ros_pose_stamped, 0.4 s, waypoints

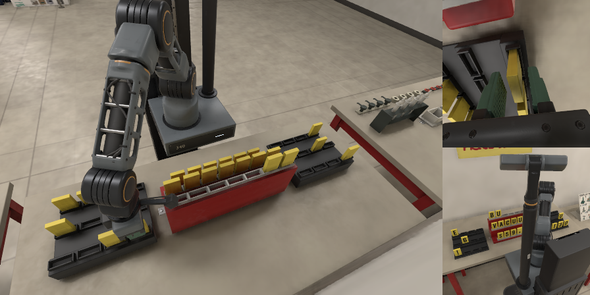R 471 -251 112, 0 0 -100, 100 -3 1, 32. Base. Camera 730 -173 658, -57 32 -76, 42 91 6
pose: {position: {x: 0.4710, y: -0.2511, z: 0.1116}, orientation: {x: 0.719, y: 0.695, z: 0.001, w: 0.002}}
gripper: {position: 0.0321}
base: {forward: 0.0000, left: 0.0000, turn_left: 0.000}

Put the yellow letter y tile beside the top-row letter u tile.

pose: {position: {x: 0.4712, y: -0.2512, z: 0.1077}, orientation: {x: 0.719, y: 0.695, z: 0.001, w: 0.003}}
gripper: {position: 0.0141}
